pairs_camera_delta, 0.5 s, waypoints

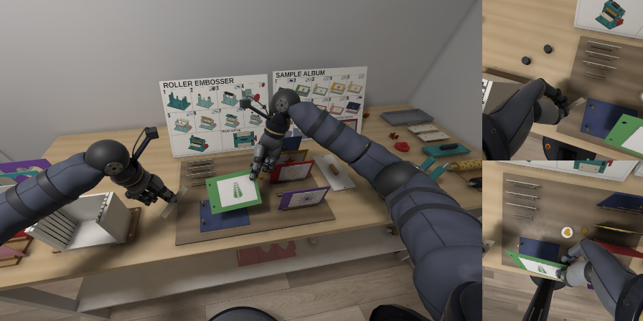R 33 47 565, -36 92 -12, 6 15 99, 0, tips 15 39 124, 24 53 125, 6 54 125, -10 43 56, -22 42 51. L -202 111 559, 61 65 46, 61 -2 -79, 0, tips 15 -42 124, 24 -54 125, 7 -54 125, -10 -43 56, -22 -41 51. Base. Head -10 46. Camera 574, 0 -70 -72

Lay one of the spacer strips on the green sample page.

R: position x=-28 y=+28 z=+22 rotation rx=-28.4 ry=+8.7 rz=-3.7 thumb thumb_x=+2 thumb_y=+15 thumb_z=-6 index index_x=-2 index_y=-9 index_z=-4 middle middle_x=+0 middle_y=-6 middle_z=-2 ring ring_x=+0 ring_y=+0 ring_z=+0 little little_x=+0 little_y=+0 little_z=+0 | L: position x=+0 y=+0 z=+0 thumb thumb_x=+2 thumb_y=-15 thumb_z=-6 index index_x=-2 index_y=+8 index_z=-3 middle middle_x=-1 middle_y=+7 middle_z=-4 ring ring_x=+0 ring_y=+1 ring_z=+0 little little_x=+1 little_y=+0 little_z=+0
